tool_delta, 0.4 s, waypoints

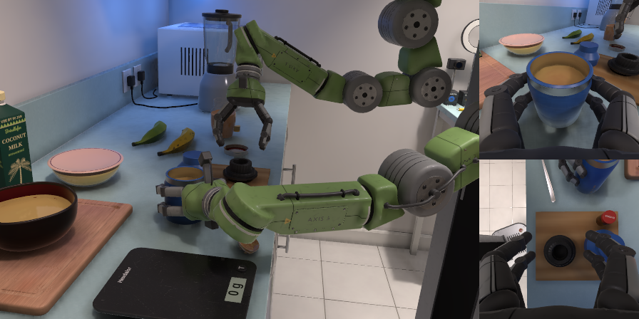R 18 327 1022, -6 89 -45, -99 -1 12, 83, tips 19 -50 146, 18 50 147, -18 50 147, -18 -50 147. L -94 386 843, -45 27 85, 88 1 47, 76, tips 19 46 146, 18 -46 146, -18 -47 147, -18 48 147. Base. Camera 437, 1 34 94, 100 -4 0

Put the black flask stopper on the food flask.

R497500499500500502501t500499500i500500500m500500500r500500500 L500500499500500500485t500469495i500548486m500548487r500451487 B500500500
